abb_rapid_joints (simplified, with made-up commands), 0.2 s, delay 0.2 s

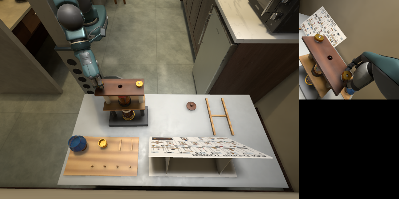R joints 74 16 111 16 0, 228 -522 327, 0 -1 -100, 28 -96 1, 11, tips 7 28 124, 21 64 125, 6 44 69. Torso joints 637. Base. Camera 426 -889 787, 1 53 -85, 100 -2 -1
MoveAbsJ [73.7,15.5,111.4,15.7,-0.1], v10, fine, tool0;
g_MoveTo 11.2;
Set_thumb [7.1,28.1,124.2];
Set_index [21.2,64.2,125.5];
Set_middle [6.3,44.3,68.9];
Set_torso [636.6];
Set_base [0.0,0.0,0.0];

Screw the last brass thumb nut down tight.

MoveAbsJ [73.7,15.4,111.4,15.8,-0.1], v10, fine, tool0;
g_MoveTo 12.1;
Set_thumb [15.0,25.2,124.3];
Set_index [14.8,66.9,125.7];
Set_middle [6.3,44.3,69.4];
